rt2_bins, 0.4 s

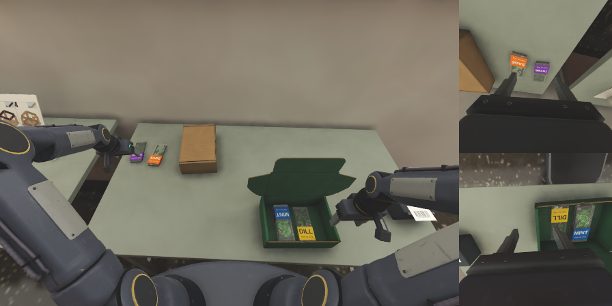R 295 -371 949, 0 0 -100, -2 100 0, 72. L 576 425 947, 42 4 -91, -10 99 -1, 78. Base. Head 0 50. Camera 52 4 1587, 64 0 -77, 0 -100 0

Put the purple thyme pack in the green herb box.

0 127 127 128 128 128 128 89 127 127 129 127 128 128 75 142 142 129 128 128
